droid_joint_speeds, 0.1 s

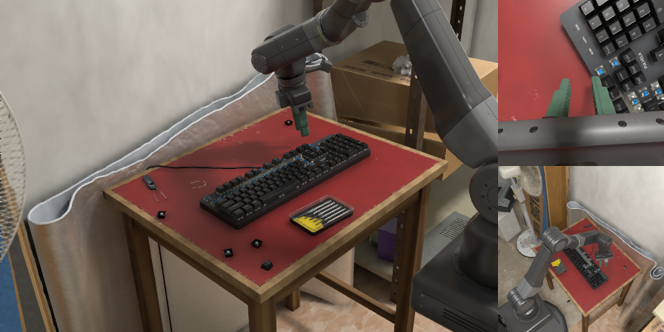R joints -1 47 72 -10 66 -55, 619 -89 62, -9 -16 -98, -87 48 0, 27. Torso joints 323. Base. Camera -246 918 710, 63 -60 -49, -71 -71 -5

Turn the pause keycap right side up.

[0.38, 0.09, -0.31, 0.67, -0.23, 0.46, 0.75, 0.000, 0.000, 0.000, 0.00]
